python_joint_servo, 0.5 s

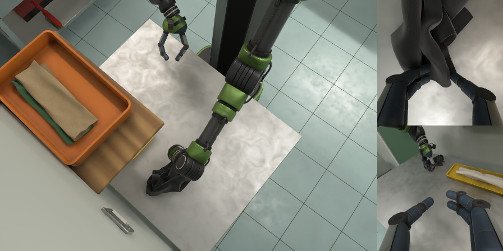R joints -9 -41 124 66 -70 24, 313 -39 1008, 69 47 -54, 57 -82 0, 24, tips 0 -21 145, 12 20 146, -12 20 147. L joints 8 26 50 35 -91 64, 579 233 844, 1 2 -100, -23 -97 -3, 37, tips 0 27 145, 12 -26 147, -12 -26 147. Torso joints 773. Base. Camera 726 415 2141, -21 -19 -96, -66 75 0
right.servo_j([-0.151, -0.716, 2.169, 1.154, -1.217, 0.421])
right.gripper.move(0.024)
right.move_thumb(0.000, -0.021, 0.145)
right.move_index(0.012, 0.020, 0.146)
right.move_middle(-0.012, 0.020, 0.147)
left.servo_j([0.147, 0.448, 0.866, 0.619, -1.592, 1.120])
left.gripper.move(0.037)
left.move_thumb(0.000, 0.027, 0.145)
left.move_index(0.012, -0.026, 0.147)
left.move_middle(-0.012, -0.026, 0.147)
torso.move(0.773)
base.move(0.000, 0.000, 0.000)

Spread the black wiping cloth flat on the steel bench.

right.servo_j([-0.152, -0.714, 2.168, 1.153, -1.217, 0.423])
right.move_index(0.012, 0.021, 0.146)
right.move_middle(-0.012, 0.019, 0.146)
left.servo_j([0.148, 0.465, 0.812, 0.618, -1.563, 1.097])
left.gripper.move(0.036)
left.move_thumb(0.000, 0.028, 0.145)
left.move_index(0.012, -0.027, 0.147)
